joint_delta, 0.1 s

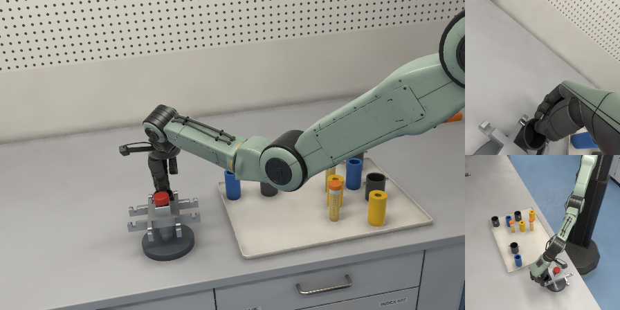R joints -4 45 54 -22 -74 44, 830 1 1013, -5 5 -100, 79 -61 -7, 0, tips 20 46 148, 31 66 150, 9 64 150, -14 51 67. Torso joints 786. Base. Camera -63 707 1686, 59 -66 -46, -77 -63 -7

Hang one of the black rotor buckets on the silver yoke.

R504494536505475485503t500498500i500503500m500503500r500500500
